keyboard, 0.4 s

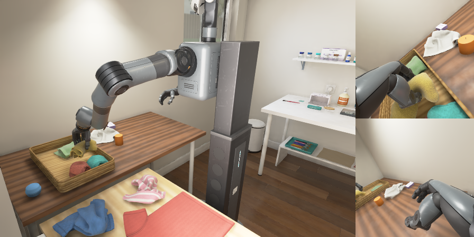R -81 452 1501, -34 63 -69, -90 0 44, 50, tips 17 14 124, 27 80 125, 6 81 125, -16 81 121. L -460 539 999, 0 100 0, 72 0 -70, 21, tips 17 -28 123, 25 -65 125, 6 -67 124, -14 -62 121. Base. Camera 1378, 1 36 93, 100 -2 0

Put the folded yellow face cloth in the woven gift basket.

R> x1 L> a3 f9 s3 x15
